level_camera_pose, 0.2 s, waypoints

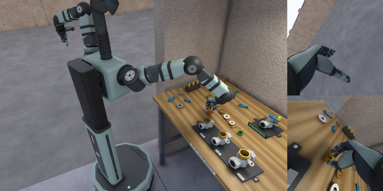R 361 762 877, 0 100 0, -27 1 96, 22, tips 12 23 104, 23 60 106, 5 54 104, -9 34 53. L -648 486 1458, -2 100 2, 42 3 -91, 81, tips 13 10 103, 18 -89 104, 3 -89 105, -11 -90 102. Base. Camera 810, -4 58 81, 100 7 0
R590690469500600500473501596022t500500500i500500500m500500500r500500500 L338622615498600502542503409081t500500500i500500500m500500500r500500500 B500500500

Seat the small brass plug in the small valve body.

R590691469500600500473500596027t500498500i497499499m501509502r500500501 L338622614498600502542503409081
